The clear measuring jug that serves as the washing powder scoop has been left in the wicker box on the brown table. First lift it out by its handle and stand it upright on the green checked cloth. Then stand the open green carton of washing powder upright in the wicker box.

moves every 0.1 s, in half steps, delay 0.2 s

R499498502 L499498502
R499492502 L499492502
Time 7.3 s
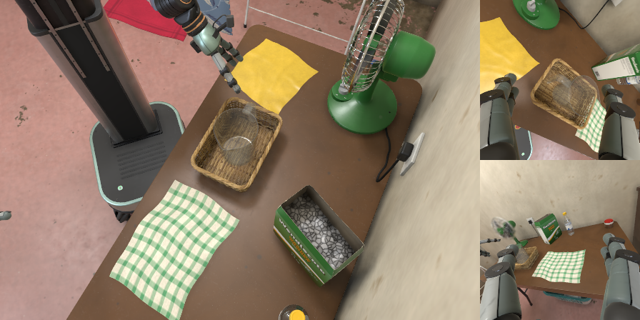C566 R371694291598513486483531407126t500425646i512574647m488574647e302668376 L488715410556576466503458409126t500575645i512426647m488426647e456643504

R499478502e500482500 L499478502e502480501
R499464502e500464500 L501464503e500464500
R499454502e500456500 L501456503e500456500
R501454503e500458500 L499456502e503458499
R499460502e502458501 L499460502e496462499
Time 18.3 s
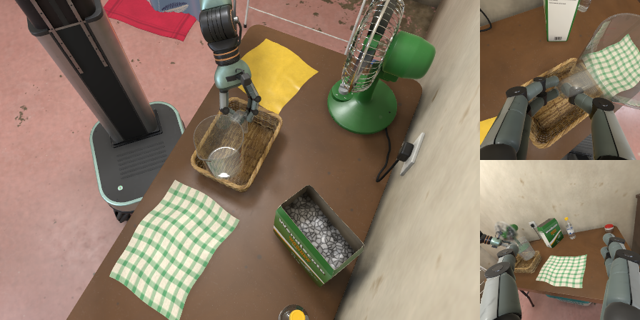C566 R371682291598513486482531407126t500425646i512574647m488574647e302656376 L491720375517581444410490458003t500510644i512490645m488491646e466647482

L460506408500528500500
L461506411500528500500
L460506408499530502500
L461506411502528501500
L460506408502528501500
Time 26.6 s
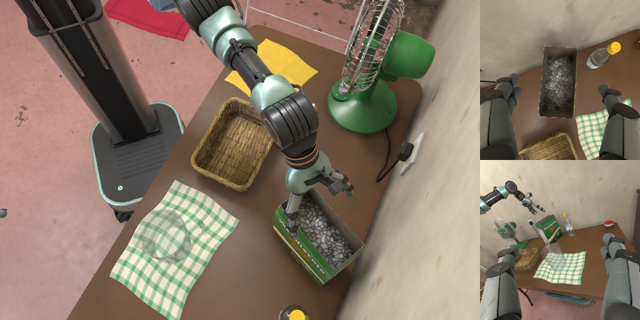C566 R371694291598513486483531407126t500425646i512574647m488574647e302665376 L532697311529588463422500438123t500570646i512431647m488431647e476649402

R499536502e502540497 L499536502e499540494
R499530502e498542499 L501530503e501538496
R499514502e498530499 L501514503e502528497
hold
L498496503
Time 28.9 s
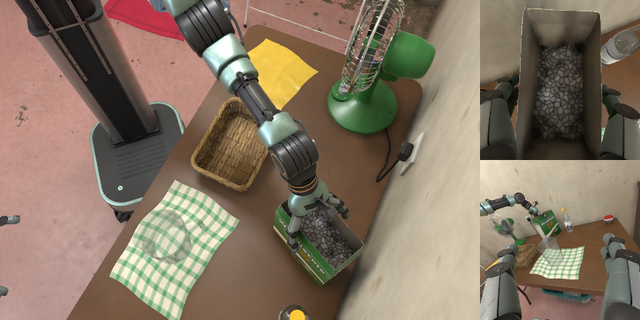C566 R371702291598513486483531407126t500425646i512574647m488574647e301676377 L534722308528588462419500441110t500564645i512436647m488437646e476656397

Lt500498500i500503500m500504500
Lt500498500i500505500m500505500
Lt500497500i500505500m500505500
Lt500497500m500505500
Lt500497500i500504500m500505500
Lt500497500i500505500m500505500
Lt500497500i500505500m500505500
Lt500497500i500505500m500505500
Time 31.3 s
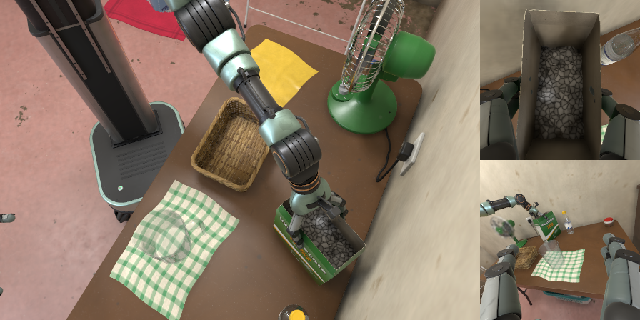C566 R372693291598513486482531407126t500425646i512574647m488574647e300667377 L535715308527589462419500441091t500556646i512448647m488448647e476648398

R498456503e507456493 L498442503e501452496
R499462502e507456493 L498454503e500450493
R498478503e510466492 L496468502e499460490
hold
R495498504
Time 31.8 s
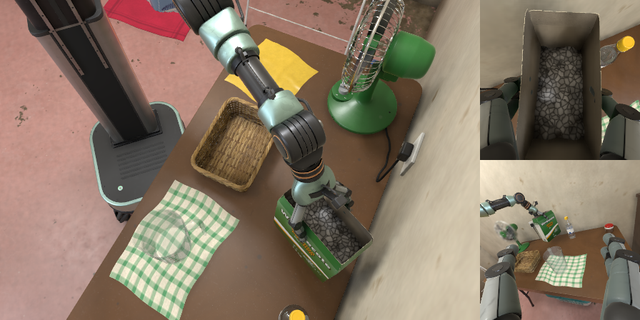C566 R371682291598513486482531407126t500425646i512574647m488574647e301656377 L535702308527588462419500441091t500556646i512448647m488448647e476637398

hold
hold
hold
L492472512500504500500
L487460520500508500500
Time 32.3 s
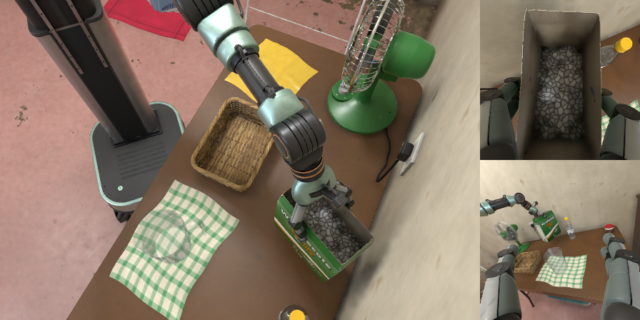C566 R371682291598513486483531407126t500425646i512574647m488574647e301656377 L535702308527588462419500441091t500556646i512448647m488448647e476637398

L477460538498514499500
L465468556498520499500
L454474573500528500500
L448476581500534500500
L445482586498538499500
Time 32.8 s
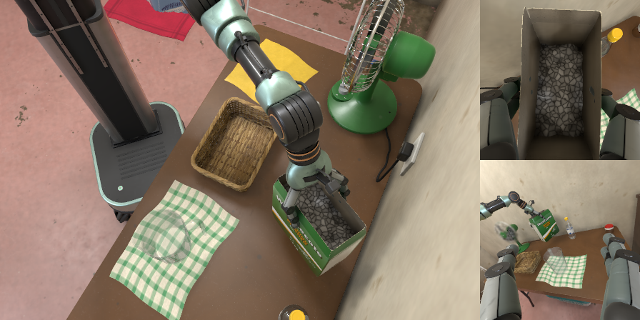C566 R371682291598513486483531407126t500425646i512574647m488574647e301656377 L529697317523588459412500452091t500556646i512448647m488448647e477646415

L441486588498538499500
L441488588499538502500
L440488590499540502500
L442490586500538500500
L441490588500538500500
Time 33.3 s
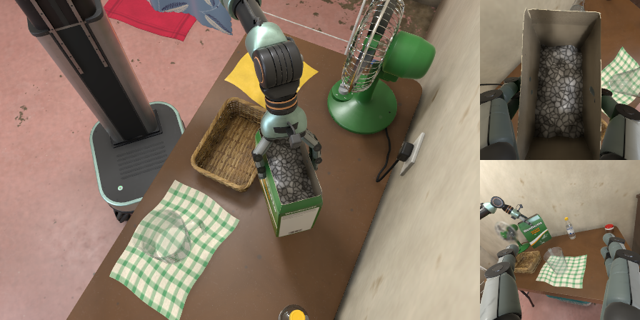C566 R371682291598513486483531407126t500425646i512574647m488574647e301656377 L514696340507588454401500485091t500556646i512448647m488448647e483648446

L441490588499540502500
L444488587499538502500
L445490586499536502500
L445490581500536500500
L452490571500532500500
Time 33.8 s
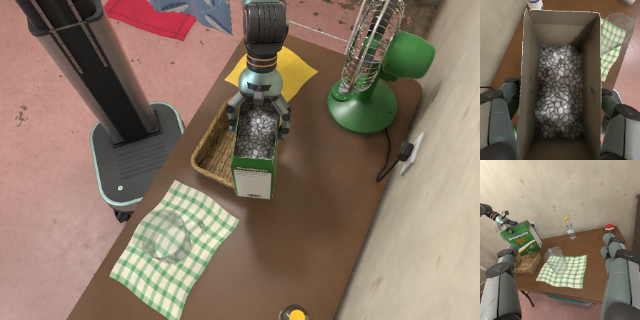C566 R371682291598513486483531407126t500425646i512574647m488574647e301656376 L499696363491588454402501521091t500556646i512448647m488448647e495629471

L461490558499526502500
L471490543501518503500
L477492530502514501500
L486492514
hold
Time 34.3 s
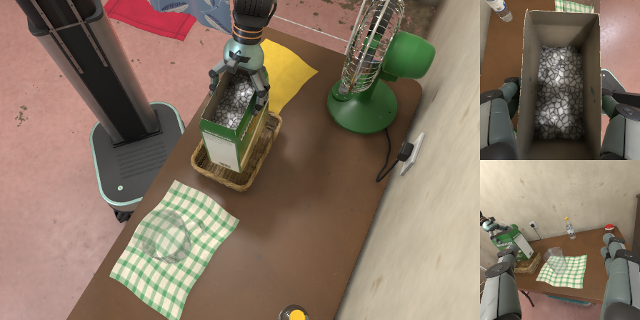C566 R371682291598513486483531407126t500425646i512574647m488574647e302656376 L488696380479588458411500545091t500556646i512448647m488448647e508602471

L498490503
hold
hold
hold
hold
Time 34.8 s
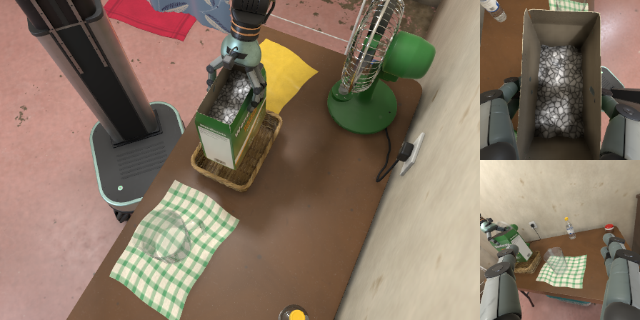C566 R371682291598513486482531407126t500425646i512574647m488574647e301656376 L488696381479588458411500545091t500556646i512448647m488448647e509599470

L494490498
hold
hold
L494492501
hold
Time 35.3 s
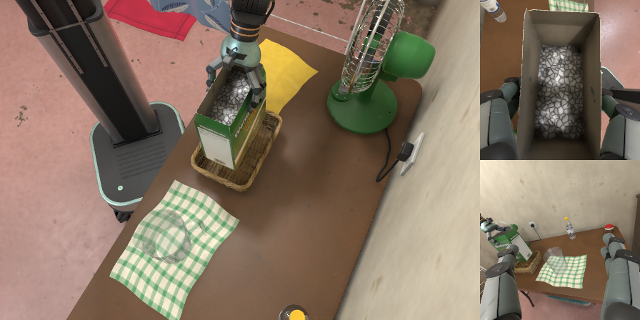C566 R371682291598513486482531407126t500425646i512574647m488574647e301656376 L487696380479588458411500546091t500556646i512448647m488448647e508600471

hold
L499508502
L499528502
L498544503
L497546505
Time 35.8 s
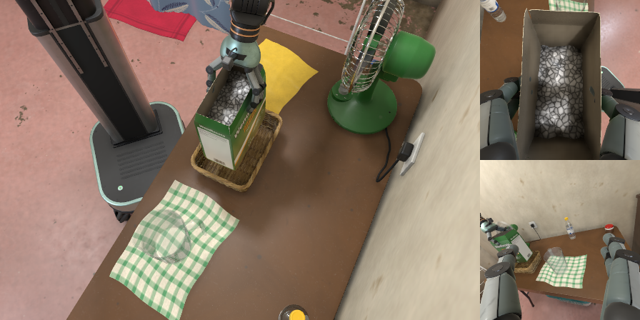C566 R371682291598513486482531407126t500425646i512574647m488574647e301656376 L488699380479588459411500545091t500556646i512448647m488448647e502613476

L496546502
L496546502
L496538502
L498526503
L498516503
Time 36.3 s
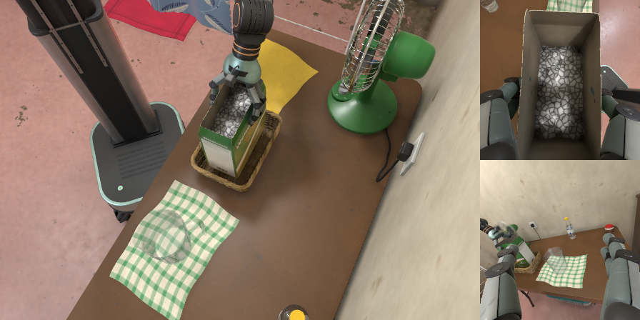C566 R371682291598513486482531407126t500425646i512574647m488574647e301656376 L487714380478588459411500546091t500556646i512448647m488448647e486635478

L497508505
L498498503
L498492503
hold
hold
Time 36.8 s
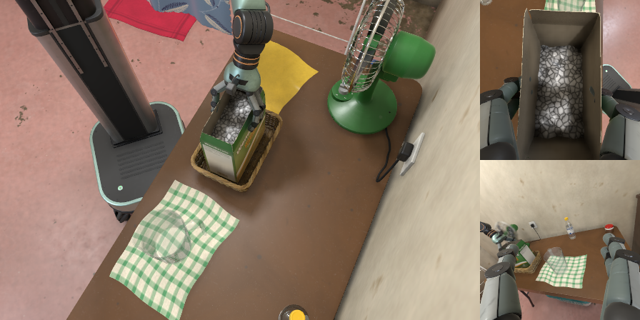C566 R371682291598513486482531407126t500425646i512574647m488574647e302656376 L488719380479588458411500546091t500556646i512448647m488448647e483639477

hold
hold
L499490504
hold
L499490504
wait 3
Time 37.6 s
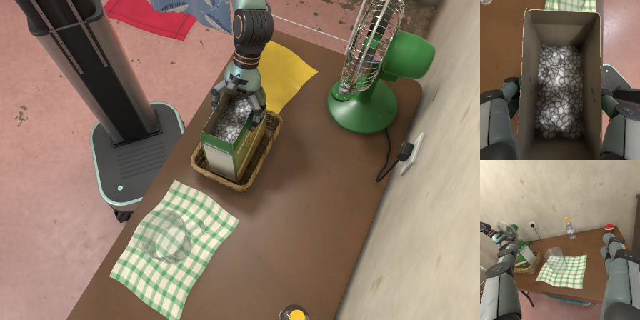C566 R371682291598513486482531407126t500425646i512574647m488574647e302656376 L488719381479588458411500546091t500556646i512448647m488448647e483638477

L497498501t500486500i500511500m500511500
Lt500501500i500500501m500500501
L498496503t500501500i500498500m500498500
Lt500502500i500498500m500498500
Lt500503500i500497500m500497500
Lt500507500i500493500m500493500
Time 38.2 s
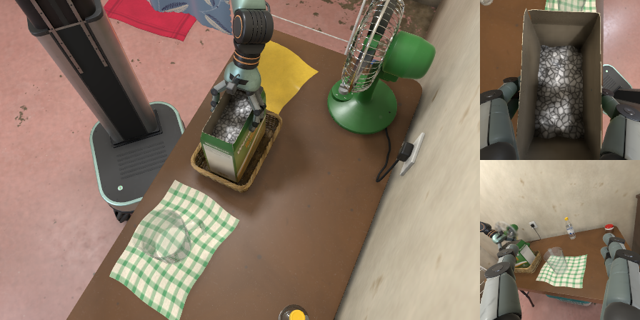C566 R371682292598513486482531407126t500425646i512574647m488574647e302656376 L488719380479588458411500545096t500559646i512445647m488446647e483639477

Lt500511500i500486500m500486500
Lt500508500m500487499
Lt500505500
Lt500502500
L499498502i500499500m500499500
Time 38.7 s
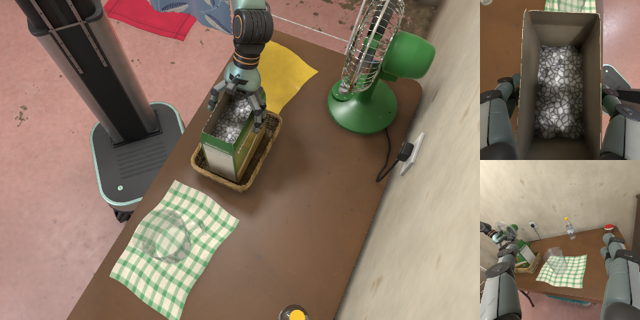C566 R371682291598513486483531407126t500425646i512574647m488574647e302656376 L488719381479588458411500546122t500570646i512431647m488431647e483638477

hold
hold
hold
L501486503
L501464506
L503444509
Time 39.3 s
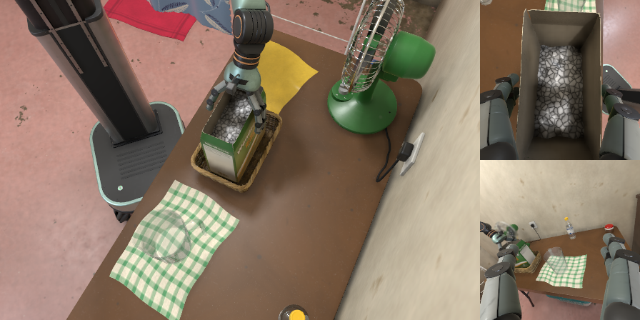C566 R371682291598513486483531407126t500425646i512574647m488574647e302656376 L488719381479588458411500545124t500571645i512430647m488430646e484638477

L506434509
L509432508
L532438502
L564448495
L583462488
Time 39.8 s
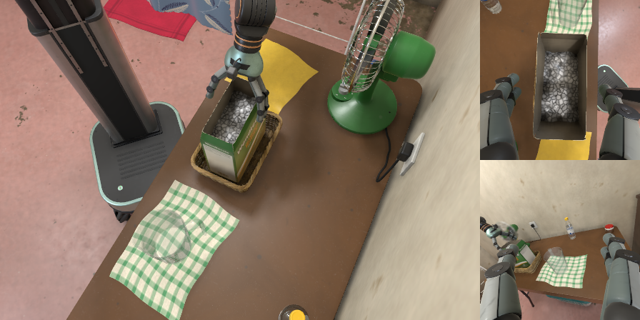C566 R371682292598513486483531407126t500425646i512574647m488574647e302656376 L492702382479588458411500545124t500571645i512430647m488430646e503612476

L585472485
L567482490
L547486495
L526490501
hold
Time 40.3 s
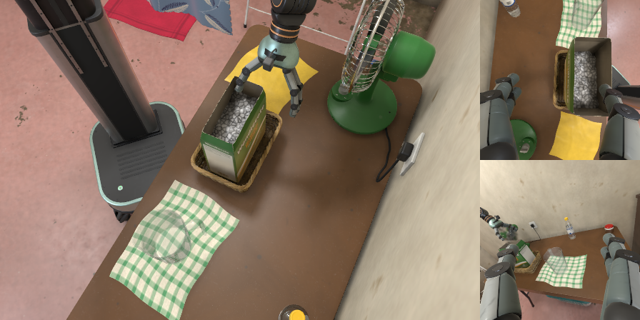C566 R371682291598513486483531407126t500425646i512574647m488574647e302656376 L510696379478588459411500546124t500571645i512430647m488430646e508602469

L499498502
hold
hold
hold
hold
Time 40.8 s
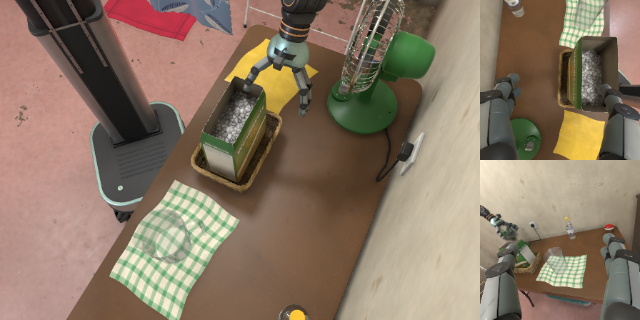C566 R371682291598513486482531407126t500425646i512574647m488574647e302656376 L512696378479588458411500545124t500571645i512430647m488430646e508603470

hold
hold
hold
hold
hold
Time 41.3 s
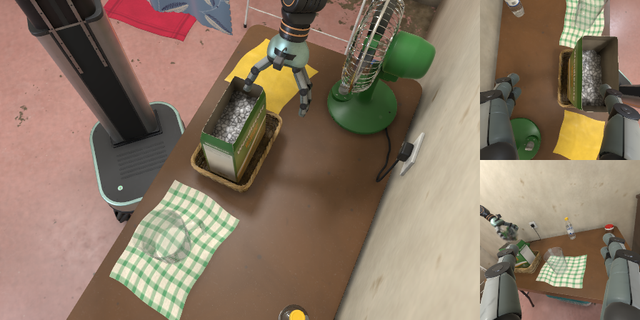C566 R371682291598513486483531407126t500425646i512574647m488574647e302656376 L512696379479588458411500545124t500571645i512430647m488430646e508603470

hold
hold
hold
hold
hold
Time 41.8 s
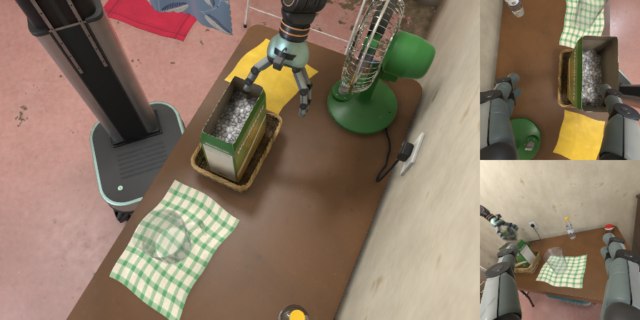C566 R371682291598513486483531407126t500425646i512574647m488574647e302656376 L512696379479588458411500545124t500571645i512430647m488430646e508603470

done
